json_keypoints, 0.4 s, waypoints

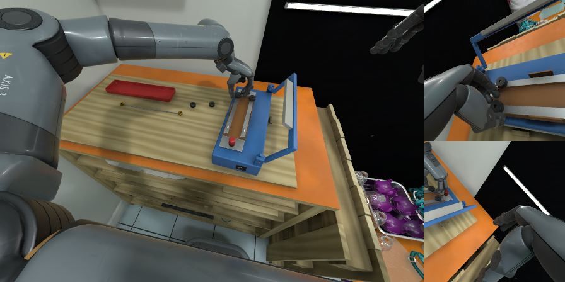R 522 -303 320, 0 0 -100, 97 26 0, 96, tips 17 -13 122, 29 106 123, 6 107 125, -18 107 121. L 635 14 113, 0 0 -100, -47 88 0, 28, tips 16 -25 124, 26 -69 124, 6 -69 124, -13 -40 67. Base. Camera 123 14 482, 59 12 -80, 19 -98 0
{"right": {"points": [522.6, -303.0, 440.4, 466.3, -318.3, 320.5, 578.4, -288.4, 320.2], "thumb": [16.9, -12.8, 121.9], "index": [29.1, 106.0, 123.5], "middle": [5.6, 107.0, 124.6], "ring": [-18.0, 106.9, 121.1]}, "left": {"points": [635.4, 13.8, 232.6, 624.2, 35.1, 112.6, 646.6, -7.1, 112.6], "thumb": [16.5, -24.6, 123.5], "index": [25.5, -69.0, 124.3], "middle": [5.6, -68.6, 124.2], "ring": [-13.1, -40.5, 66.8]}, "base": [0.0, 0.0, 0.000]}

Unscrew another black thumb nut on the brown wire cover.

{"right": {"points": [522.5, -302.6, 440.2, 466.2, -318.1, 320.4, 578.3, -288.1, 320.1], "thumb": [16.8, -12.7, 121.9], "index": [29.1, 105.9, 123.5], "ring": [-18.0, 106.8, 121.1]}, "left": {"points": [636.2, 15.2, 231.9, 642.2, 38.1, 111.9, 630.1, -7.9, 111.9], "thumb": [16.6, -24.5, 123.5], "index": [25.6, -69.2, 124.3], "middle": [5.6, -69.0, 124.1], "ring": [-13.2, -40.5, 66.9]}}
